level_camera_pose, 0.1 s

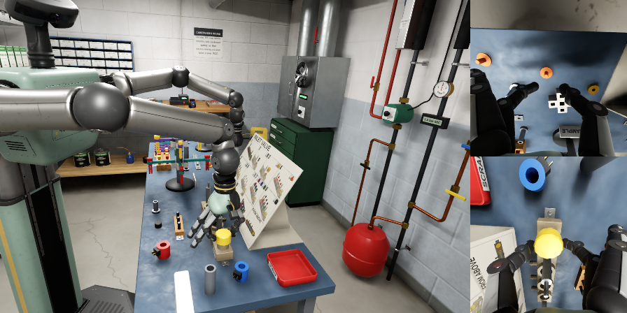R -12 488 661, 1 100 0, -92 0 -39, 41, tips 0 -30 145, 23 94 136, 0 28 146, -23 93 137. L 18 488 1268, -1 100 -1, 21 0 -98, 33, tips 0 27 145, 23 -100 131, 0 -24 146, -23 -100 131. Base. Camera 564, 2 35 94, 100 -5 0
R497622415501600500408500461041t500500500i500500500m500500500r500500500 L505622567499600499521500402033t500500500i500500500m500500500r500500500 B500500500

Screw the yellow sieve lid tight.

R497622415501600500400501508026t500509498i500493504m500487497r500493504 L504622567499600499521500402033t500501500i500497497r500497497
